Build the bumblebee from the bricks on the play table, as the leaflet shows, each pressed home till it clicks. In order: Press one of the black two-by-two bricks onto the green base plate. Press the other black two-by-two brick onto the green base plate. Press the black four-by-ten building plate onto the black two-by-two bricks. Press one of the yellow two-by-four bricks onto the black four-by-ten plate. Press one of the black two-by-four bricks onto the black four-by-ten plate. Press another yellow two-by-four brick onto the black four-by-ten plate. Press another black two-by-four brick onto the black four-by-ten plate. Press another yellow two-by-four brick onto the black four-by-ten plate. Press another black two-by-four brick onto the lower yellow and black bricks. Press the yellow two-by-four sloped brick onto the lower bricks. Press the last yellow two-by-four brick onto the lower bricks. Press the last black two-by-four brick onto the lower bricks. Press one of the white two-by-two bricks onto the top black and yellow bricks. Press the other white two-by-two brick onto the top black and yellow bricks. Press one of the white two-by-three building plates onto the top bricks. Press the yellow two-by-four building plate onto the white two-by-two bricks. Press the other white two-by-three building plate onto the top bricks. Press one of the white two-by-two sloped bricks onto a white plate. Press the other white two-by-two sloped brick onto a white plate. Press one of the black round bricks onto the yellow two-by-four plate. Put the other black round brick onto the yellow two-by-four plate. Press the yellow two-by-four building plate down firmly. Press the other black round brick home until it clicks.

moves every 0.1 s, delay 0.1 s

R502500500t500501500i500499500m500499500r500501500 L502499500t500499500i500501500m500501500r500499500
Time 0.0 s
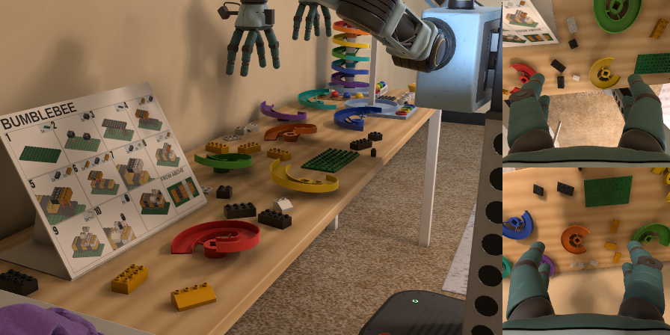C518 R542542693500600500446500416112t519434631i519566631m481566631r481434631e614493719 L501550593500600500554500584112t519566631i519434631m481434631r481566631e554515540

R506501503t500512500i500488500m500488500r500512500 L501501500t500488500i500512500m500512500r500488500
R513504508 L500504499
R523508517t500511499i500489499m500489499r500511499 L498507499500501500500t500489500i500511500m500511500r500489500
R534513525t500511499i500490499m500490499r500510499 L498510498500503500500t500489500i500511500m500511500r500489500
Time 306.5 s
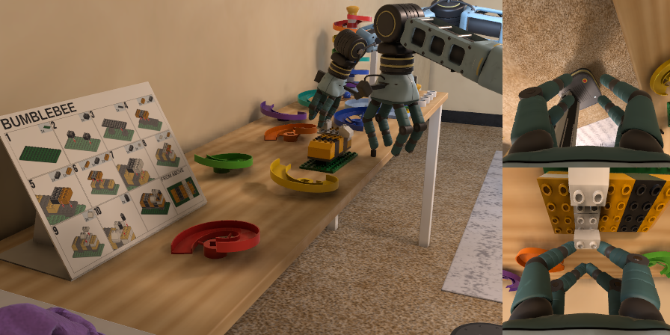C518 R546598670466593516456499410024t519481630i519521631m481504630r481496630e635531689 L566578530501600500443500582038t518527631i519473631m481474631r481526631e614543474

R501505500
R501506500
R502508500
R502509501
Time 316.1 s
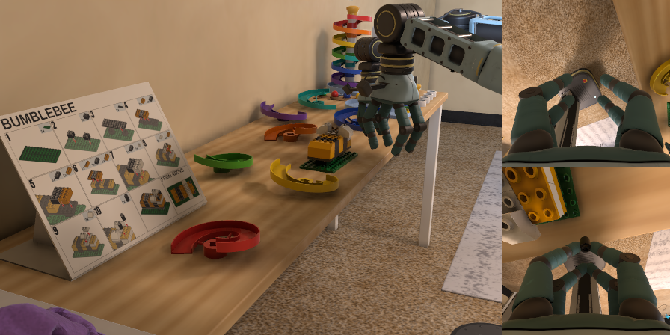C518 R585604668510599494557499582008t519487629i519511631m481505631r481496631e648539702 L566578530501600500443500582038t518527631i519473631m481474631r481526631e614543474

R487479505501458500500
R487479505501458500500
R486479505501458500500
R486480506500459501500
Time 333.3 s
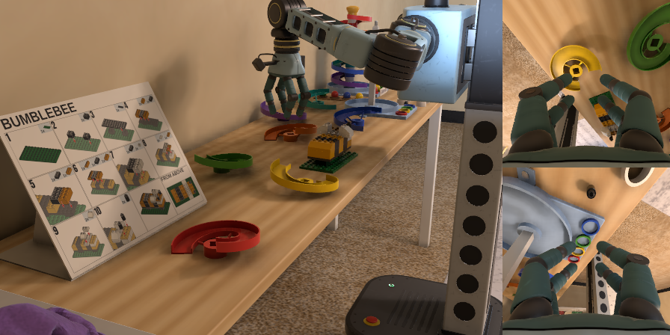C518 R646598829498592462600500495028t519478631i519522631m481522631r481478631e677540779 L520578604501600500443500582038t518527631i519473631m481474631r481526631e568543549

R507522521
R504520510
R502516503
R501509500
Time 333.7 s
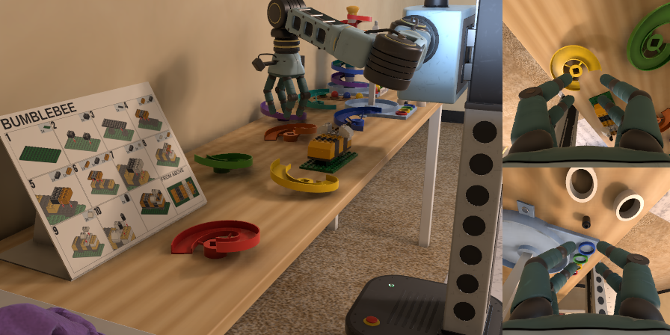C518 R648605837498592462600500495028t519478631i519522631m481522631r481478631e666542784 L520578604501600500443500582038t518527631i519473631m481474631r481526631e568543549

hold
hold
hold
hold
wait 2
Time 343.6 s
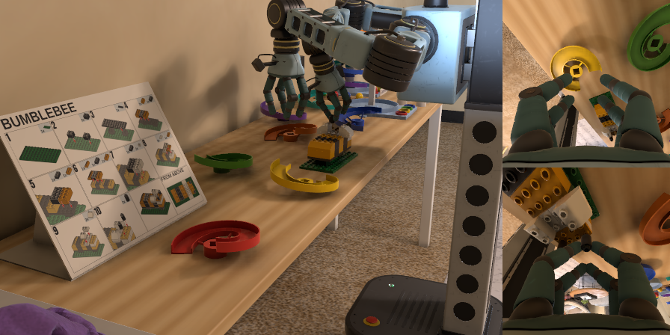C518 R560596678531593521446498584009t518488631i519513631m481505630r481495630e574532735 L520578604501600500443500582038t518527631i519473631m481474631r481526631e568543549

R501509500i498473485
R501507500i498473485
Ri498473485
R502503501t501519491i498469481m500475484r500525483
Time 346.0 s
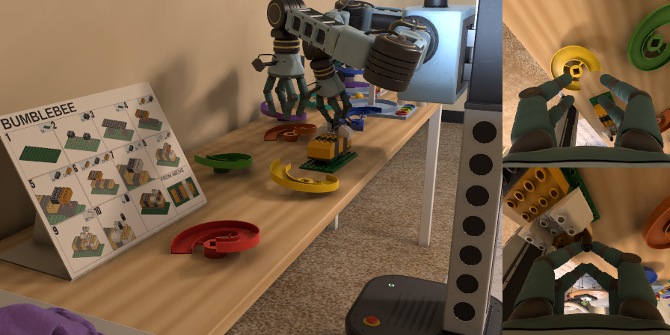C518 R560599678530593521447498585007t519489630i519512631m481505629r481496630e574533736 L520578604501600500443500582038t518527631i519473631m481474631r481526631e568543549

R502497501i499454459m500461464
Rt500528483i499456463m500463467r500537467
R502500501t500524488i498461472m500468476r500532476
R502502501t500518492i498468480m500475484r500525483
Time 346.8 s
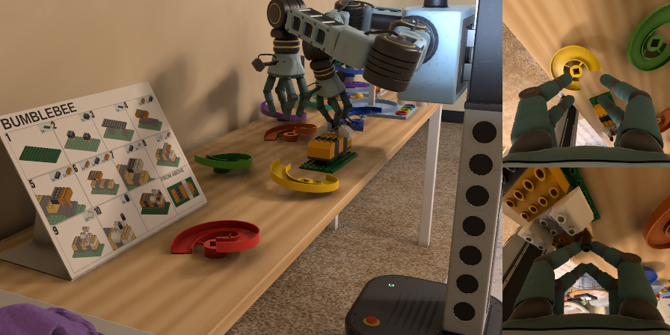C518 R560599678531593521447498584008t518488631i519513631m481505630r481495630e574533736 L520578604501600500443500582038t518527631i519473631m481474631r481526631e568543549

Rt501520490i498466479m500473482r500527482
Rt500523488i498463474m500469478r500531477
Rt500526485i498460469m500466473r500534472
R501501501t500530481i498456462m500462466r500538465
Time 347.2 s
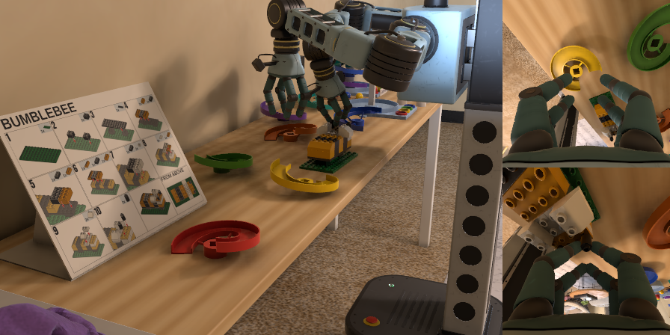C518 R560599678531593521447498584008t519488631i519512631m481505630r481495630e574533736 L520578604501600500443500582038t518527631i519473631m481474631r481526631e568543549

R501502501t500532480i499455460m500461463r500540463
R501503501t500531480i499455460
R501503501i499455460
Ri499455460m500461464r500539463
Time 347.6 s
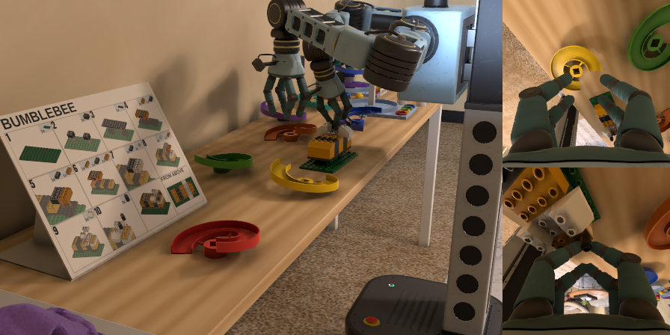C518 R560600678531593521446498584007t519489630i519512631m481505629r481496629e574534736 L520578604501600500443500582038t518527631i519473631m481474631r481526631e568543549

Ri499455460
Ri499455460
Ri499455460
R501502500i499455460
Ri499455460
R501503500i499455460
Ri499455460
Ri499455460
R501503501i499455460
Rt500530481i499455460
Ri499455460
Ri499455460
R501504501i499455460
R501505501i499455460
Ri499455460
Ri499455459
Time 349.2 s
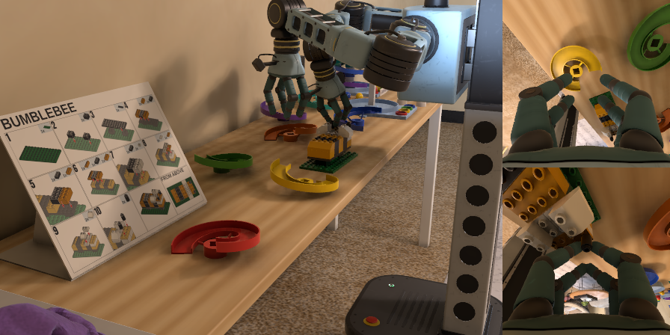C518 R561600678530593521447499585007t519489630i519512631m481505629r481496629e574534736 L520578604501600500443500582038t518527631i519473631m481474631r481526631e568543549

Ri499454459
Ri499454459
Ri499455459
R501504501i499455459
R501501500i498454459
R501498500t500524487i499462473m500468475r500532475
R501497500t500509496i499485493m500488493r500513493
Rt500499500i500501500m500501500r500499500
Rt500497500i500503500m500503500r500497500
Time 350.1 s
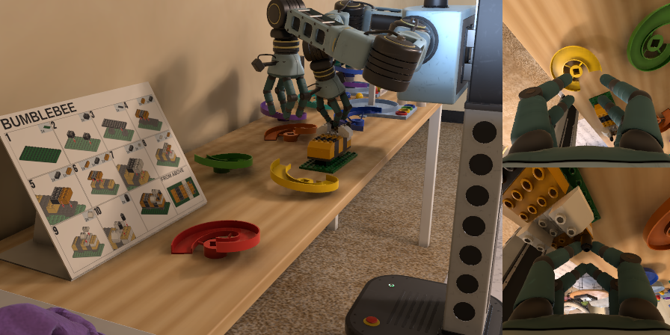C518 R560600678531593521447499585008t519488630i519512631m481505629r481495630e574534736 L520578604501600500443500582038t518527631i519473631m481474631r481526631e568543549

Rt500496500i500505500m500504500r500495500
Rt500494500i500506500m500509501r500491501
Rt500496500i500504500m500509501r500491501
Ri500501500m500507501r500493501
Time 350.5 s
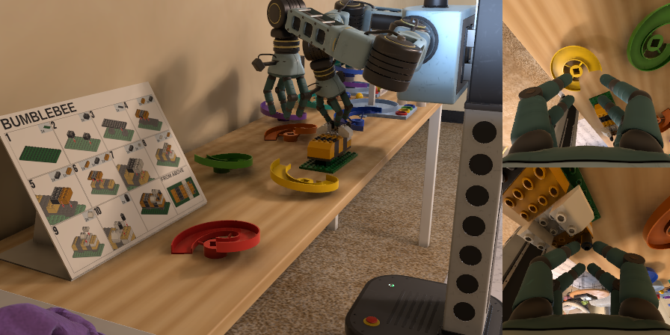C518 R561599678531593521446498584018t519484631i519518631m481510630r481490630e574534736 L520578604501600500443500582038t518527631i519473631m481474631r481526631e568543549

Ri500499500m500504500r500496500
R501495501
R501490501r500498500
R501486501m500501500
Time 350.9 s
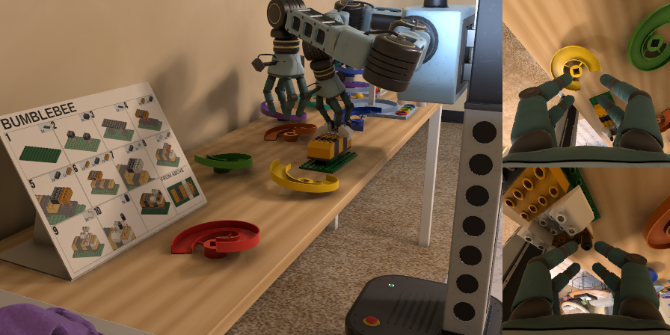C518 R560599678531593521446498584021t519481631i519519631m481517631r481483631e574533736 L520578604501600500443500582038t518527631i519473631m481474631r481526631e568543549

R501486500t500504500i500495500m500496500r500504500
R502490500497500504500
R502495500493500509500t500504500i500495500r500505500
R502498501491500512500t500504500i500495500m500496500r500505500
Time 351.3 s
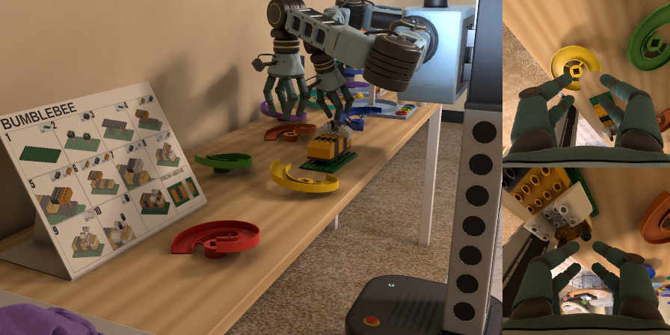C518 R560595678530593521446498584017t519483631i519516631m481516631r481484631e574531737 L520578604501600500443500582038t518527631i519473631m481474631r481526631e568543549

R501500502491501513500t500504500i500495500m500496500r500504500
R501502501494501509500t500504500i500495500m500496500r500505500
R501505500t500504500i500495500m500496500r500505500
R501507500499500501500t500504500i500495500m500496500r500505500
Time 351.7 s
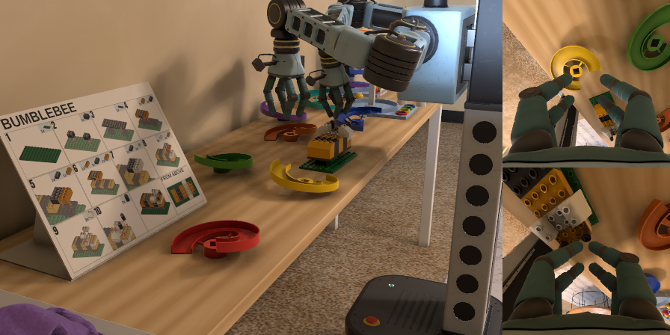C518 R560595678516598510447500585005t519489631i519510631m481511631r481490631e577530744 L520578604501600500443500582038t518527631i519473631m481474631r481526631e568543549

R501506501t500504500i500495500m500496500r500505500
R501504501t500504500i500497500m500496500
Rt500503499i500494498m500495498r500505498
Rt500503499i500494498m500495498r500506498
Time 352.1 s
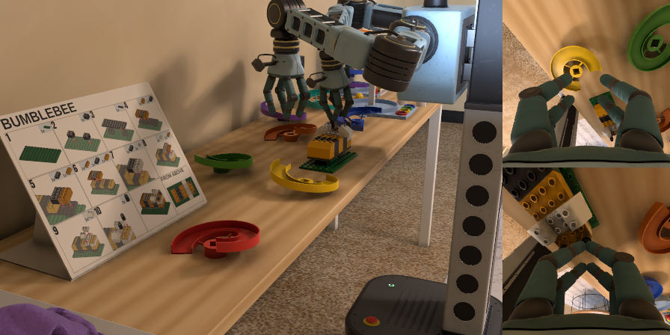C518 R560596678515598509447500585000t519492631i519506631m481508631r481494631e577531745 L520578604501600500443500582038t518527631i519473631m481474631r481526631e568543549

Rt500515492i500476486m500477487r500523486
R502501500t500526483i500462470m500463472r500537471
Rt500531477i500457458m500457460r500543459
hold
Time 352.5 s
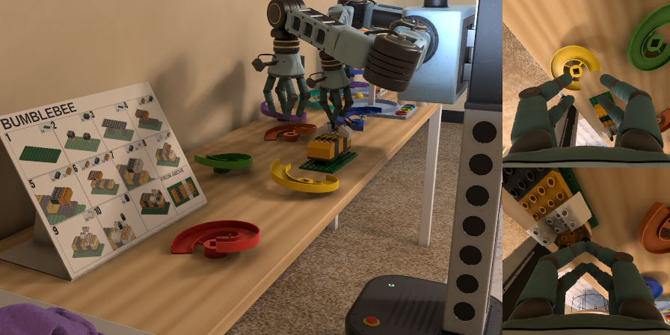C518 R560596678515598509447500585000t519494630i519504631m481506631r481496631e577531745 L520578604501600500443500582038t518527631i519473631m481474631r481526631e568543549

R502500500
Rt500529479i500458460m500459462r500541461
Rt500522486i500466473m500467474r500533473
Rt500506496i500488492m500487492r500512492
Rt500494501i500506500m500505500r500494500
Rt500493501i500508500m500507500r500492500
Rm500506501r500493501
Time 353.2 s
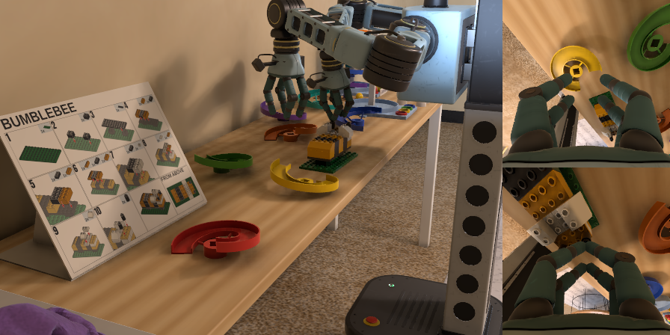C518 R560597678515598509447500585000t519493630i519505630m481506630r481494630e577531745 L520578604501600500443500582038t518527631i519473631m481474631r481526631e568543549

hold
hold
R501498501
R501493501
R501486501
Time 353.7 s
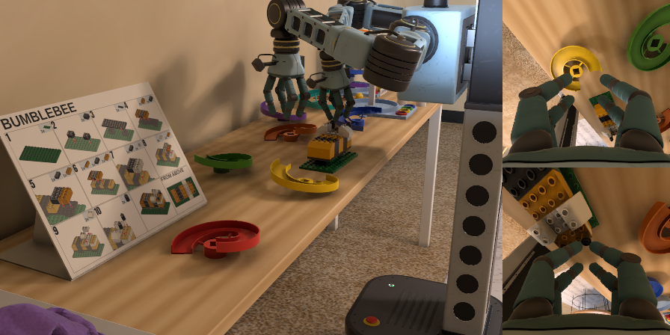C518 R560597678515598509447500585008t519488631i519512631m481512631r481488631e577531745 L520578604501600500443500582038t518527631i519473631m481474631r481526631e568543549

R503477501
R506470502
R516467508
R528468514e513482518
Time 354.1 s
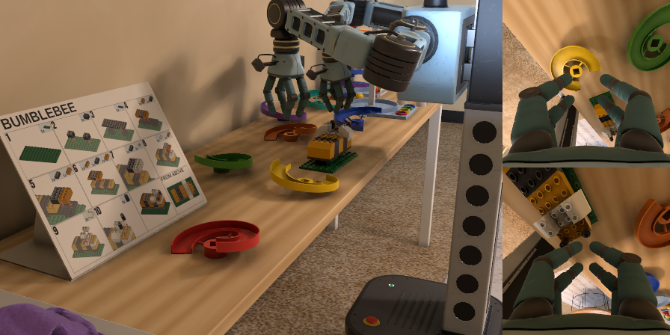C518 R561591678515598509447500585009t519487631i519512631m481512631r481488631e578527745 L520578604501600500443500582038t518527631i519473631m481474631r481526631e568543549

R541472521e519482528
R549477525
R549483526
R546487524
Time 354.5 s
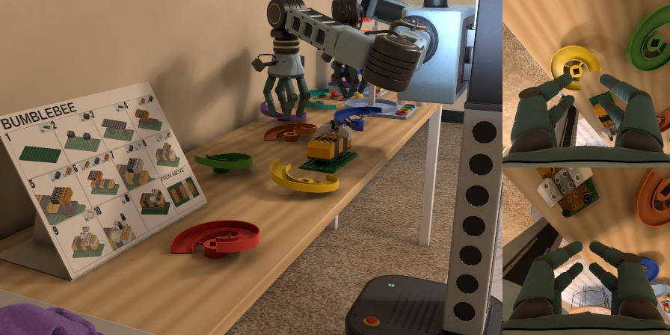C518 R573579685514599509447500585009t519487631i519512631m481512631r481488631e584521754 L520578604501600500443500582038t518527631i519473631m481474631r481526631e568543549

R538490520
R532492516
R524494512
R517496508
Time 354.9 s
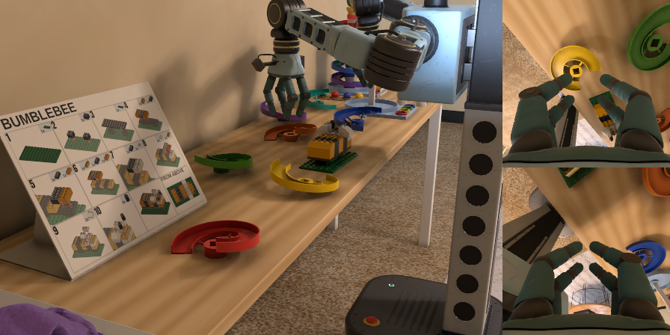C518 R587575693514599509447500585009t519487631i519512631m481512631r481488631e591519763 L520578604501600500443500582038t518527631i519473631m481474631r481526631e568543549

R510498505
hold
R502500501
hold
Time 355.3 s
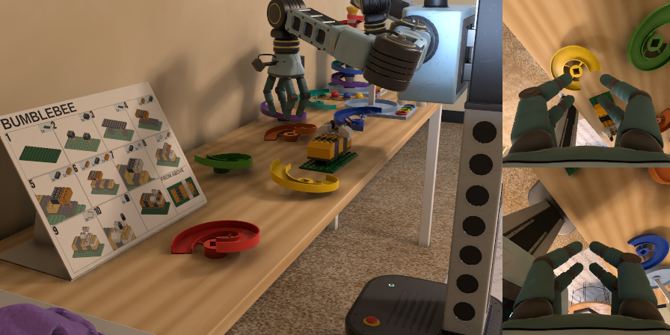C518 R591574695515598509447500585009t519487631i519512631m481512631r481488631e593519765 L520578604501600500443500582038t518527631i519473631m481474631r481526631e568543549

hold
hold
hold
hold
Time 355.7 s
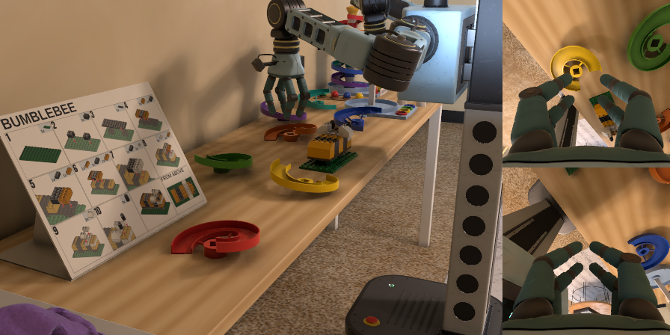C518 R591574695515598509447500585009t519487631i519512631m481512631r481488631e593519765 L520578604501600500443500582038t518527631i519473631m481474631r481526631e568543549

hold
hold
hold
hold
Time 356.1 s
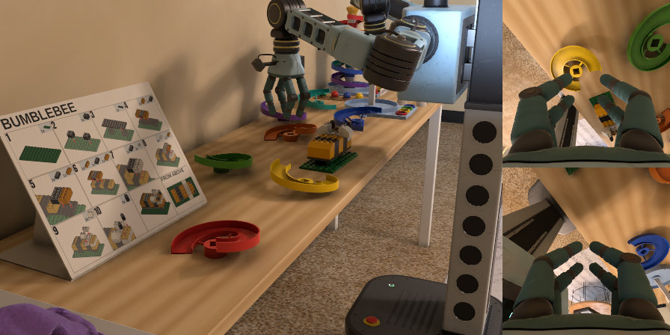C518 R591574695515598509447500585009t519487631i519512631m481512631r481488631e593519765 L520578604501600500443500582038t518527631i519473631m481474631r481526631e568543549

done
